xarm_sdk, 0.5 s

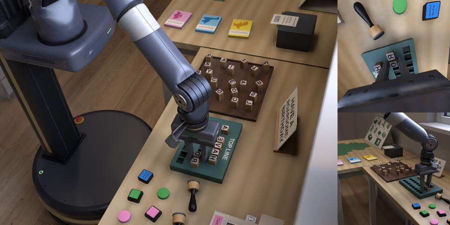R 601 -246 39, 0 0 -100, -100 1 0, 28. Base. Camera 850 -839 869, -33 62 -72, 92 37 -10
arm.set_servo_cartesian([600.5, -245.6, 38.8, -179.8, 0.2, -90.3])
arm.set_gripper_position(215)
base.move(0.0, 0.0, 0.0)

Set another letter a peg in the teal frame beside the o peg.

arm.set_servo_cartesian([596.6, -232.7, 74.9, -179.8, 0.2, -93.9])
base.move(-0.1, 0.0, 0.0)
